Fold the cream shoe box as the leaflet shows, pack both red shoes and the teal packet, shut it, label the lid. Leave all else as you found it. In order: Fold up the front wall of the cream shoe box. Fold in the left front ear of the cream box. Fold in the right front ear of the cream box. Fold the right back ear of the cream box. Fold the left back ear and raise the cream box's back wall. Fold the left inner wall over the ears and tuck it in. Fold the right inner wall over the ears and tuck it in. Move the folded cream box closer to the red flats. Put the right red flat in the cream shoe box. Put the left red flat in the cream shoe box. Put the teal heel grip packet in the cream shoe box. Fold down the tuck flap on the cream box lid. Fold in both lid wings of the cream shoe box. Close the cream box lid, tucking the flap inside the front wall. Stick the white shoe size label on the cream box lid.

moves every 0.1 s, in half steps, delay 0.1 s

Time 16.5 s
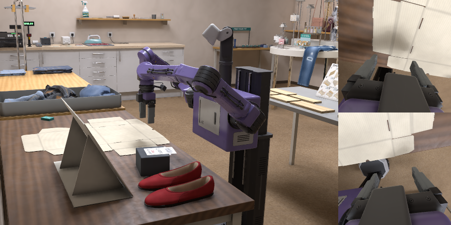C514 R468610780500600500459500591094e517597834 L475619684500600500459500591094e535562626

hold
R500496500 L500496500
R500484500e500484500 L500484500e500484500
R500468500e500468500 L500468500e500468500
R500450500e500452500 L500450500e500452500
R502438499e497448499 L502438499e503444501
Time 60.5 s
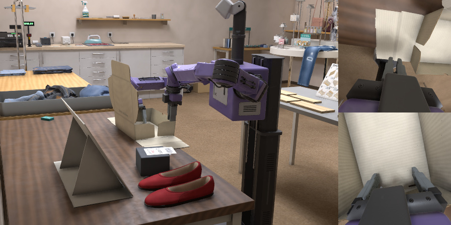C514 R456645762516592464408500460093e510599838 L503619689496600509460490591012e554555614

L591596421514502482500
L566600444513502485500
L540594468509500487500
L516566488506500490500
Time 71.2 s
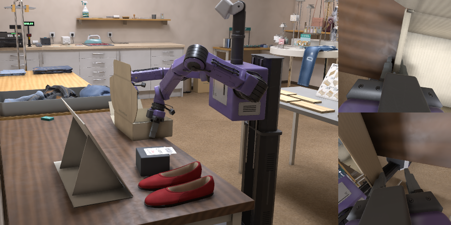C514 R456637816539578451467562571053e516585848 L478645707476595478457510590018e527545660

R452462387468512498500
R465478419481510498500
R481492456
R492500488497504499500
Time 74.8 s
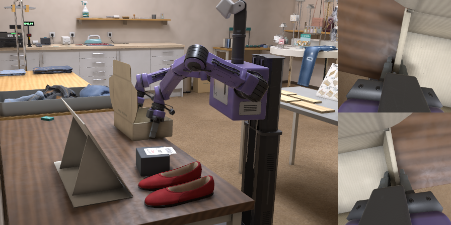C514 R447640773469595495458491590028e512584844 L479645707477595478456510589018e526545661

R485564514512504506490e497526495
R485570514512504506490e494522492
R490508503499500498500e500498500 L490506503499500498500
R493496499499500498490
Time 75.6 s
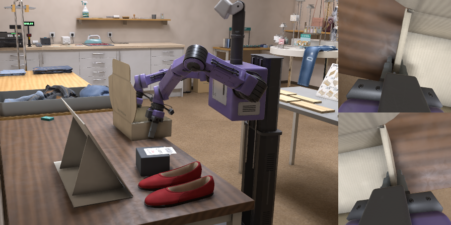C514 R446642774470595491457495590016e513585845 L477645707476595480456507590017e527545659

R496508506520504510500
R494510510520504510500
R495510507
hold
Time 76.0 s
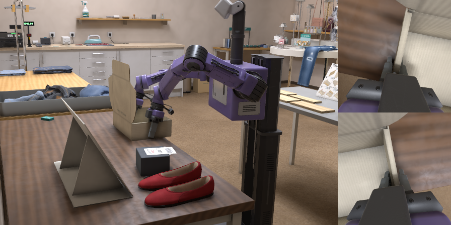C514 R446642774467594498458488590027e512585844 L477645707476595479456508589017e527545660

R495510504508502503500
R495510504508502503490
R497510504508502503490
R498512501505502502490
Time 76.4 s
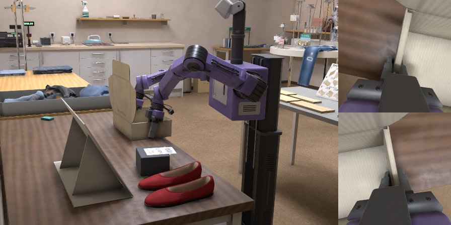C514 R446642774466594499459486590026e511584844 L477645707476595479456508589017e526545660

R500518500505502502490
R500528500
R500536500
R500542500
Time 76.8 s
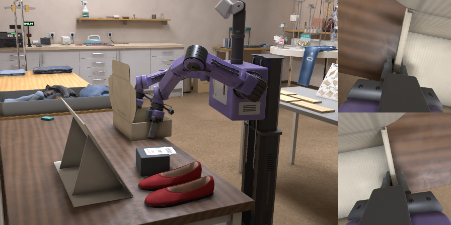C514 R445642775466594498459487590018e512584844 L477645707477595479456508589017e526545660

R500546500
R500548500
R500548500
R500546500510502502504
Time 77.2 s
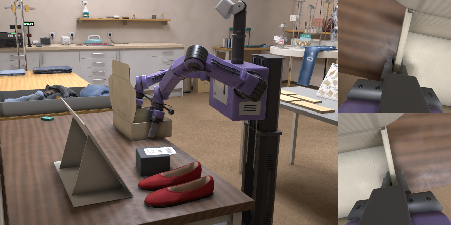C514 R445643775466594497459488590018e512584844 L477645707477595479456508589017e526546660

R500538500
R502528499
R501522497510504502504
hold
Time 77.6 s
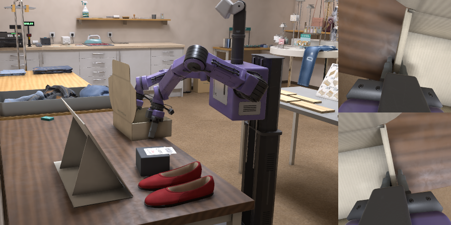C514 R445644775466594497458488590019e512585844 L477645707477595479456508589017e526546660

hold
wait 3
R503510496503502501500 L496500497495504498500
R502498495499502498500 L491492495495506498500
R502486495496502497500 L489482496495508498500
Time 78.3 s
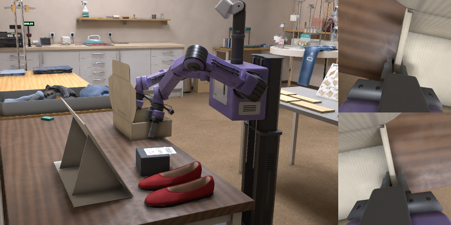C514 R445644775466594498459487590019e512585844 L477645707477595479456508589017e526545660

R500476496498500496504e501498502 L493472499497506499500
R504476498499500498500 L499474503
hold
hold
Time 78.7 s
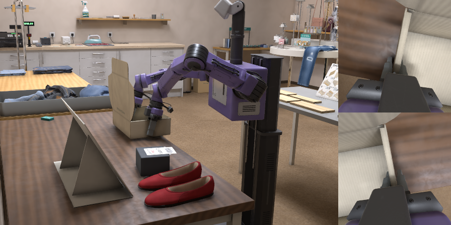C514 R445641774468595494459492591017e512584845 L476643706476595480458508590017e528544658

hold
hold
hold
hold
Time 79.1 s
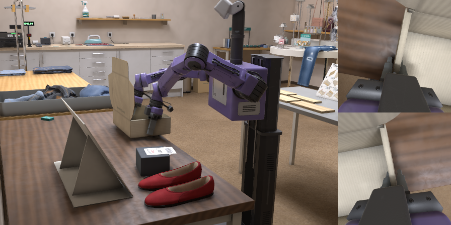C514 R445640774468595494459492591016e513584845 L476642706476595480459508591016e528544658

R501498497 L503496501
R501488497e495488494 L501488502e497488508
R501474497e495474494 L501472502e497474508
R502458499e496458495 L501456502e497458508
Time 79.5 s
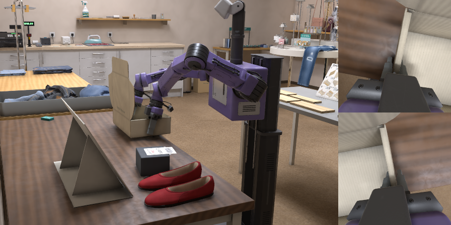C514 R445640774468595494459492591016e513584845 L476641706476595480458508591016e528543658

R502444499e496448495 L503442501e499448507
R502434499e496442495 L503434501e501440506
R502434499e496442495 L501434502e501440506
R501440497e496444495 L501440502e499442507
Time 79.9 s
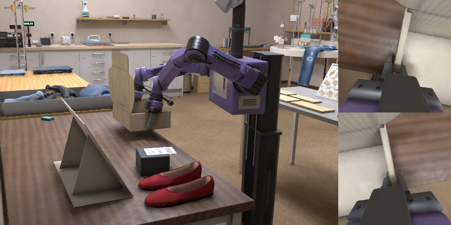C514 R445632774468595494459492591016e513576845 L476634706476595480458508591016e528535658

R501444497e496444495 L501440502e499444507
R501446497e496444495 L503442501e499444507
R502446499e496444495 L503444501e499446507
R504448498e496448495 L503448501e497448508
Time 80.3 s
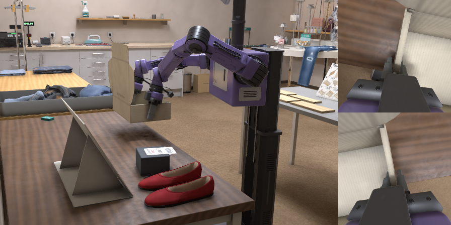C514 R445621774468595494459492591016e513566845 L476622706476595480458508591016e528525658

R502448499e496448495 L501448502e497448508
R502448499e496446495 L501446502e497446508
R502446499e496444495 L501444502e498444510
R502448499e496446495 L503446501e498446510
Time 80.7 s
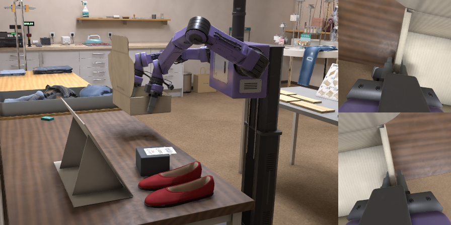C514 R445611774468595494459492591016e513557845 L476613706476595481459508591016e528516658

R504456498e495450494 L503454501e495452509
R503470496e495462494 L503468501e494464510
Le495480509
hold
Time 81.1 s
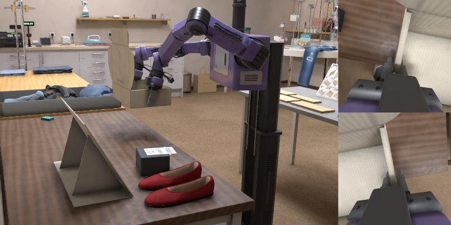C514 R445604774468595494459492591016e513548845 L476605706476595481459508591016e528507658

R500498500
hold
L501496502
hold
R503504488504502500500 L497502488
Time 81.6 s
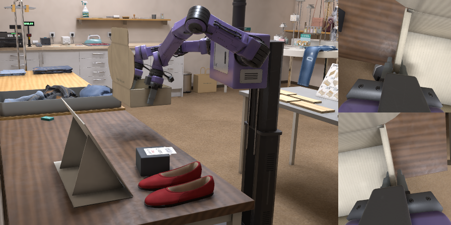C514 R445603774468595494459492591016e513547845 L476605707476595481458508591016e528507658

R502522459504506500500 L486518453496508500500
R503544428505512502500 L475538416496512500500e501526446
R504562407505514502500 L468556391495516498500e502540430
R504572403507516501500 L466568383495516498500e503548432
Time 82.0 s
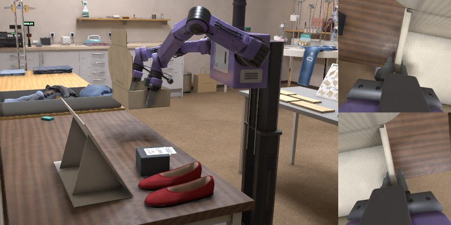C514 R445606769468595494462493592016e509548842 L474607701475595481462508592016e528508654

R504580407504514500500 L469574390495514498500e503552441
R505584418504514500500 L472578400496514500500
R504586429504512500500 L475580412496512500500
R504586438505510502500e473542424 L480582421496510500500
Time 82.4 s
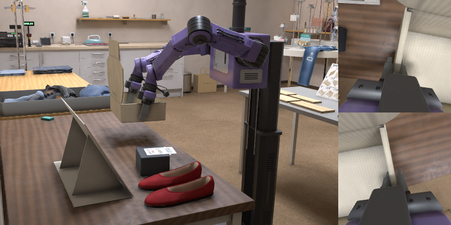C514 R446619753468595497471493595017e501554829 L468619682474595484471508595016e529517641

R502584448507508501500e480542432 L484578430496508500500
R501578460507508501500e487540442 L487574442496506500500
R499570476e493534452 L491566458496504500500
R499562489 L496558473
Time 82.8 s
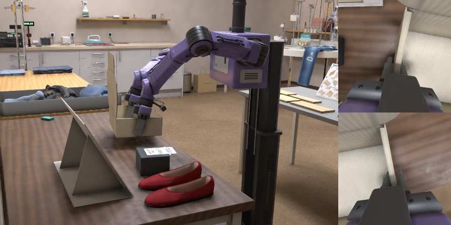C514 R446633742467595499476493597017e497561818 L465633670474595485476508597016e528527637

R498556501 L499550485496502502500
R499548507506500499533 L502542490496502502534
R498532510 L501528493
R504504503504500500500 L506504499
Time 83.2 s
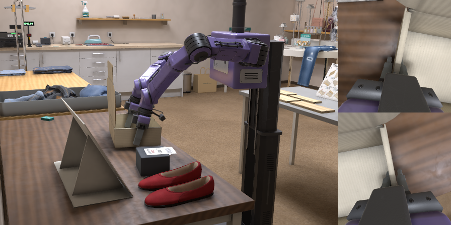C514 R446642740467594499477493597018e497565813 L464642668473595485477508597018e527533637

R515458504e500486513 L512456503e512470488
R524418504e498470528 L521414507e522440476
R525398506e497460530 L524388508e532426474
R523396507e497456526 L525382501500498500500e540424472
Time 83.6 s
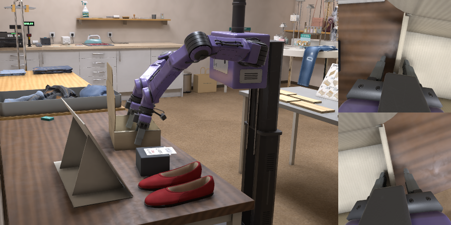C514 R448639741467594502477491597050e497564815 L465638667473595484478510597050e528529636

R527394516501502493500e500452531 L534382473500494500500e557424457
R537396531500502487540e507450541 L547390440502490499540e579430438
R556412553501502479540e518454560 L561418402502488499540e597448420
R576434574501502475536e532460576 L573448376502486499540e611474409
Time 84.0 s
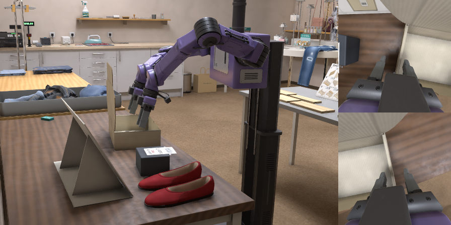C514 R452621744470595502478491597058e497556821 L470618664472595484475509596051e537516629

R587456589500502473500e545468585 L577472361503486501512e621498406
R591470596500502473500e556474589 L576486353503486501500e630516411
R590478599502502472500e564476587 L572494350503486501500e634532420
R586482596502502472500e568478581 L568498347502486499500e636542432
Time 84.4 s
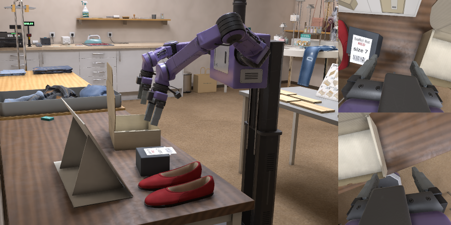C514 R464612755481598502477494597094e504550835 L481611645473595483469508595094e557513613

R577482585502500477500 L568498347503484501500e637558443
R563488565500500482500 L568500345503484501500e634574456
R539492539501500488500 L568502347503484501500e633592467
L567508348502486499500e626618480
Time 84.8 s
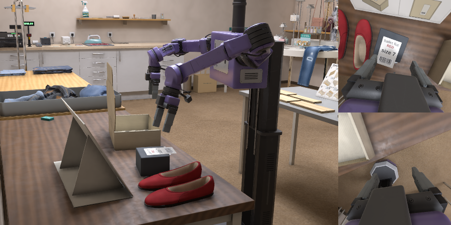C514 R479608772495600502477497597094e515546847 L494610615473595482460505591094e581523602

L566522351502486499500
L561538360502486499500
L553554384502490499500
L539556415500492500500
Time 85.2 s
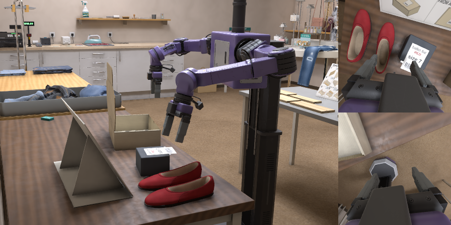C514 R481608774498600503477497597094e517546849 L504612590474595482452503588094e601543600

R499500503 L524542453
Le504516503
hold
L502500499500500500500
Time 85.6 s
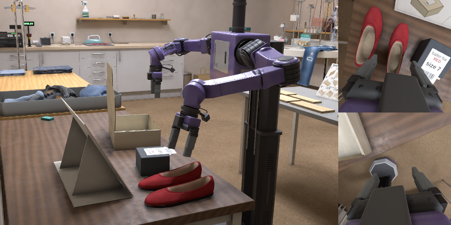C514 R481608774498600503477497597094e517546849 L509620579475595482450503586094e604549601

L502500499
hold
hold
hold
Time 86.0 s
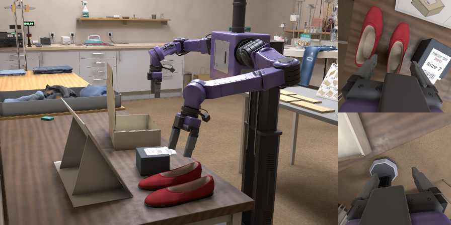C514 R481608774498600503477497597094e517546849 L509620579475595482450503586094e604550601

hold
L503498501
hold
hold
L500498500
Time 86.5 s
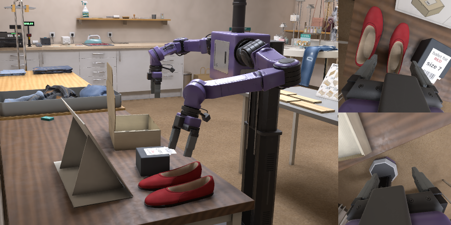C514 R481608774498600503477497597094e517546849 L510619579475595482450503586094e605551601

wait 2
L488522499503502501500
L477544498503506501500e434398483
L468560493504508503500
L466562494504510503500
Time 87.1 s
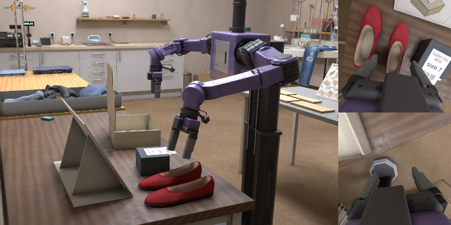C514 R482608774498600503477497597094e517546849 L508622579474595483450502587094e601544600

L472546498
hold
hold
hold
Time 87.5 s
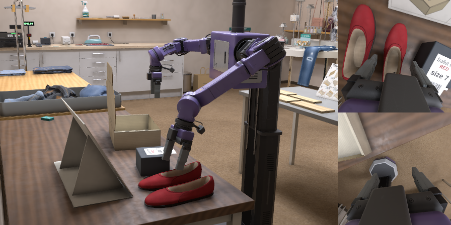C514 R481608774498600503477497597094e517546849 L503631578473595486454500589094e587532600

hold
L500508500
L498516501
L498522501
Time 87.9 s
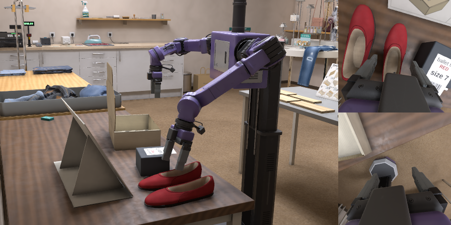C514 R481608774498600503477497597094e517546849 L503631578472595486454500589094e587532600

L498526501
L501546502
L500564500
L500564500
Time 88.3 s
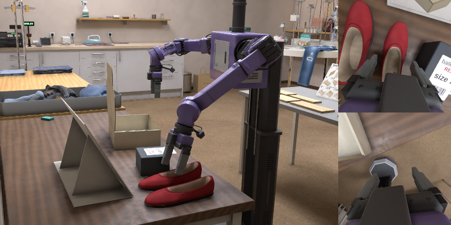C514 R481608774498600503477497597094e517546849 L503636578472595486454500589094e583532600

L498548501501500502460
L498526501501500502460
L501510502501500502460
L503510501502500499490
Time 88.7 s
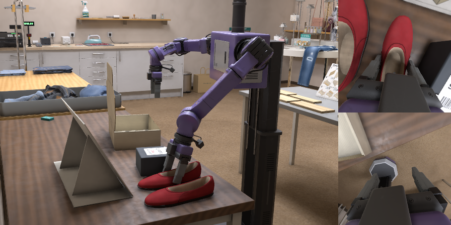C514 R481608774498600503477497597094e517546849 L503644578472595485454500589071e577533601

L503508501502500499490
L503496501503500496490
L503480501501500497490
L503444501502500499490e546494494
